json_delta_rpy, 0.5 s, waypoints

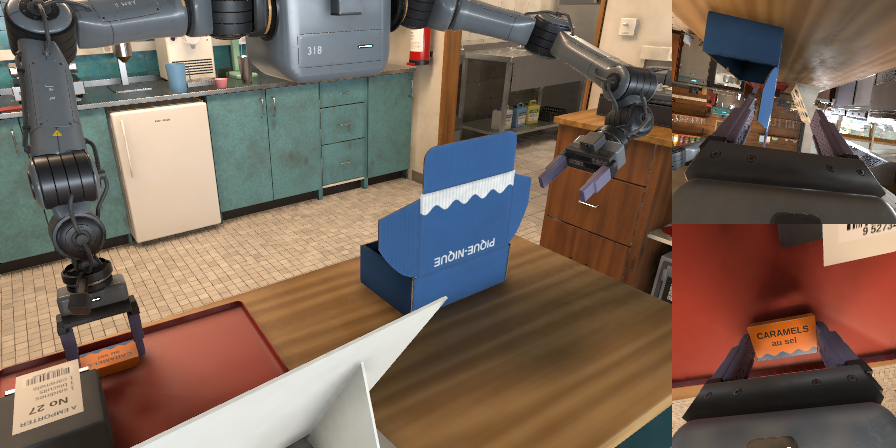R 341 -613 24, 12 -1 -99, -6 -100 0, 84. L 532 229 190, 0 -88 -47, 100 0 1, 80. Base. Camera 1086 -636 537, -78 47 -41, 53 85 -2

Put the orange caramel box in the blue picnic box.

{"right": {"position": {"x": 0.1, "y": 0.6, "z": 44.8}, "grip": 0.80}, "left": {"position": {"x": 0.0, "y": 0.1, "z": 0.0}}, "base": {"forward": 0.0, "left": 0.1, "turn_left": 0.0}}
